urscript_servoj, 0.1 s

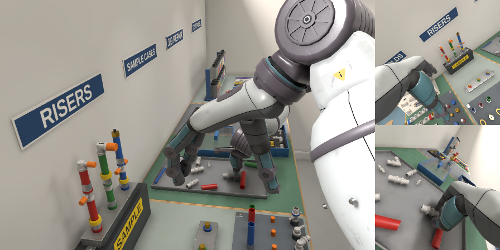R joints 111 38 -105 108 60 -109 147, 682 -207 26, 2 -5 -100, 24 -97 5, 15, tips 21 33 153, 23 83 155, 9 54 93. L joints 89 70 -20 119 78 -106 35, 584 418 445, 0 0 -100, -100 0 0, 119, tips 22 14 152, 30 -130 154, 6 -130 154. Torso joints 458. Base. Camera 494 798 714, 33 -85 -41, -94 -33 -6
servoj([1.9416, 0.6694, -1.8278, 1.8907, 1.0418, -1.8939, 2.5636]) # right
rq_move(223) # right
set_thumb([0.021, 0.033, 0.153]) # right
set_index([0.023, 0.083, 0.155]) # right
set_middle([0.009, 0.054, 0.093]) # right
servoj([1.5569, 1.2169, -0.3434, 2.0701, 1.3583, -1.8451, 0.6133]) # left
rq_move(0) # left
set_thumb([0.022, 0.014, 0.152]) # left
set_index([0.030, -0.130, 0.154]) # left
set_middle([0.006, -0.130, 0.154]) # left
set_torso([0.458])
set_base([0.000, 0.000, 0.0000])

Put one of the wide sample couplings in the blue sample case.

rq_move(225) # right
set_thumb([0.022, 0.035, 0.153]) # right
set_index([0.023, 0.081, 0.155]) # right
